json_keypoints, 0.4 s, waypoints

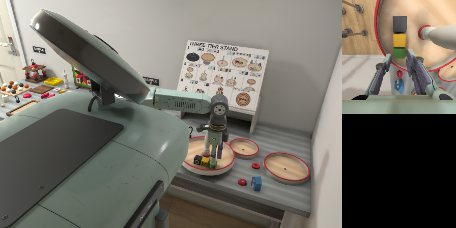R 650 -139 98, 1 -2 -100, 100 1 1, 37. Base. Camera -258 -346 816, 79 36 -49, 42 -91 1
{"arm": {"points": [649.0, -136.0, 217.8, 621.7, -138.8, 97.6, 678.6, -138.2, 98.1]}, "base": [0.0, 0.0, 0.000]}

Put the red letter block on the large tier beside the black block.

{"arm": {"points": [632.1, -56.0, 257.1, 608.7, -85.6, 138.4, 675.0, -78.3, 142.3]}}
